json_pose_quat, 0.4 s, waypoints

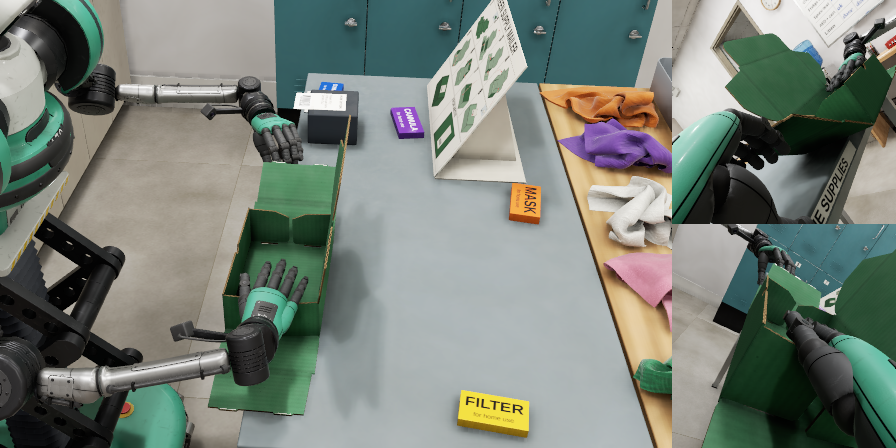R 457 -112 810, -9 47 -88, 14 88 46, 29, tips 54 104 75, 27 142 99, 5 154 102, -18 145 97, -40 126 81. L 430 291 845, 32 -63 -71, -34 62 -70, 61, tips 15 -9 124, 21 -85 125, 4 -85 126, -13 -85 122, -27 -87 109. Base. Camera 638 -1042 1719, -5 80 -60, 100 8 2
{"right": {"position": [0.457, -0.112, 0.810], "rotation": [0.063, -0.059, -0.967, -0.241], "gripper": 0.029, "thumb": [0.054, 0.104, 0.075], "index": [0.027, 0.142, 0.099], "middle": [0.005, 0.154, 0.102], "ring": [-0.018, 0.145, 0.097], "little": [-0.040, 0.126, 0.081]}, "left": {"position": [0.430, 0.291, 0.845], "rotation": [0.086, -0.225, 0.897, -0.370], "gripper": 0.061, "thumb": [0.015, -0.009, 0.124], "index": [0.021, -0.085, 0.125], "middle": [0.004, -0.085, 0.126], "ring": [-0.013, -0.085, 0.122], "little": [-0.027, -0.087, 0.109]}, "base": [0.000, 0.000, 0.000]}

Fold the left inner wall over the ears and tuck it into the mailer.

{"right": {"position": [0.456, -0.112, 0.797], "rotation": [0.072, -0.060, -0.967, -0.237], "gripper": 0.031, "thumb": [0.059, 0.101, 0.076], "index": [0.026, 0.144, 0.096], "middle": [0.004, 0.154, 0.102], "ring": [-0.018, 0.145, 0.098], "little": [-0.042, 0.129, 0.074]}, "left": {"position": [0.434, 0.241, 0.865], "rotation": [0.086, -0.226, 0.897, -0.370]}, "base": [0.001, 0.000, 0.001]}
